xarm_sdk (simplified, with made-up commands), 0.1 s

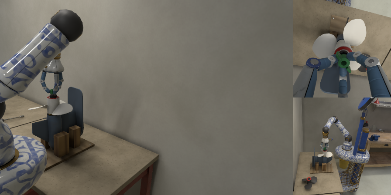R 344 292 335, -3 -1 -100, 0 100 -1, 21, tips 0 -15 146, 19 9 147, -15 12 145. Base. Camera 35 -729 635, 63 72 -29, 77 -63 9
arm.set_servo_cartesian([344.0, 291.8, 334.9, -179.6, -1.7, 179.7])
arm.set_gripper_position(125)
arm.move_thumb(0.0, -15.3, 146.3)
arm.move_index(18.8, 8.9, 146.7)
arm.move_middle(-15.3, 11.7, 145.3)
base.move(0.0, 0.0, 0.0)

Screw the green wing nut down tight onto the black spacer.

arm.set_servo_cartesian([345.6, 292.3, 334.4, -179.0, -1.4, 152.2])
arm.set_gripper_position(33)
arm.move_thumb(1.0, -1.4, 139.3)
arm.move_index(-5.2, 0.9, 133.7)
arm.move_middle(0.3, 1.2, 136.2)
base.move(0.1, -0.2, 0.0)
